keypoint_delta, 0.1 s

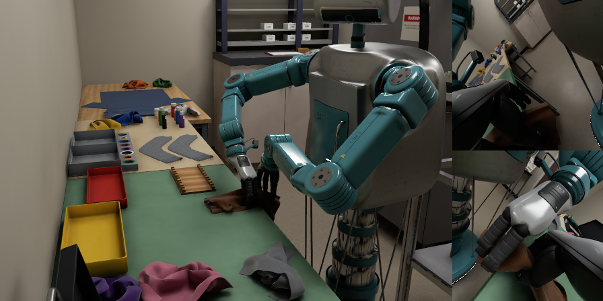R 66 570 1278, 1 100 -2, 32 -3 -95, 25, tips 16 28 124, 21 68 125, 4 68 125. L 130 564 1299, 0 100 0, 29 0 -96, 55, tips 15 -12 124, 21 -82 125, 4 -82 125. Base. Camera 589, 0 31 95, 100 0 0

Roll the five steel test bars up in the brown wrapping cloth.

R500504501504500487494502516t501516496i500489497m500495499 L500500500500500496498500504t500500500i500500500m500500500
